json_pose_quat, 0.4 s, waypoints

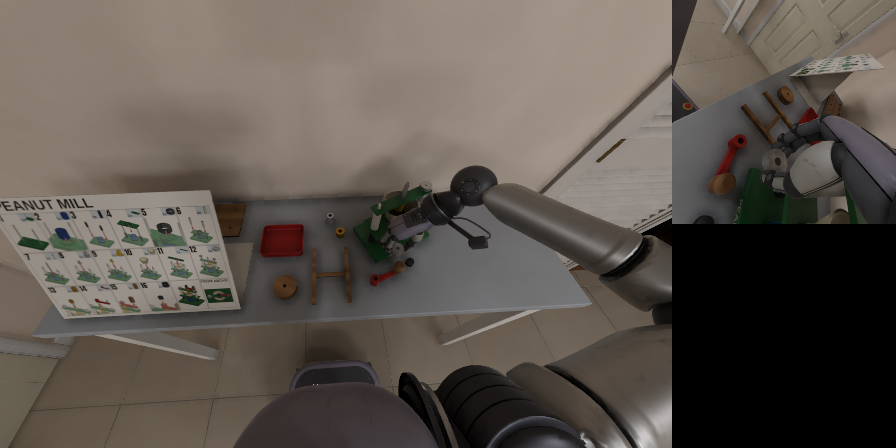R 372 -166 122, 1 0 -100, -5 100 0, 22, tips 12 22 105, 20 55 106, 6 56 105, -9 35 47. Base. Head -4 54. Camera 124 -7 574, 59 -4 -81, -7 -100 0
{"arm": {"position": [0.372, -0.166, 0.122], "rotation": [0.003, -0.023, 1.000, -0.002], "gripper": 0.022, "thumb": [0.012, 0.022, 0.105], "index": [0.020, 0.055, 0.106], "middle": [0.006, 0.056, 0.105], "ring": [-0.009, 0.035, 0.047]}, "base": [0.000, 0.000, 0.000], "head": [-0.066, 0.942]}

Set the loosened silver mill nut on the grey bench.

{"arm": {"position": [0.321, -0.182, 0.032], "rotation": [-0.001, -0.033, 0.999, -0.001], "gripper": 0.007, "thumb": [0.013, 0.038, 0.100], "index": [0.019, 0.046, 0.103], "middle": [0.005, 0.049, 0.102]}}
